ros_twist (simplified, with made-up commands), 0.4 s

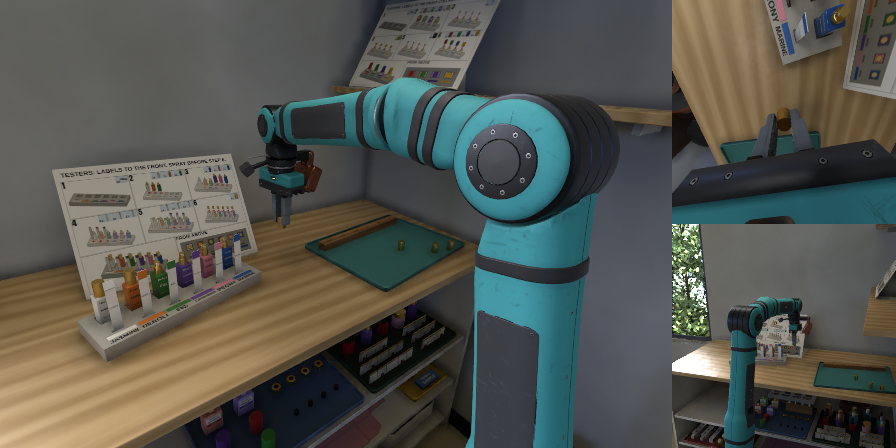R 699 169 162, 1 0 -100, 88 47 0, 19. Camera -93 339 488, 86 -34 -38, -35 -94 5

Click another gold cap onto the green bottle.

twist: {linear: {x: -0.047, y: 0.258, z: 0.054}, angular: {x: 0.00, y: 0.01, z: 0.06}}
gripper: {position: 0.000}
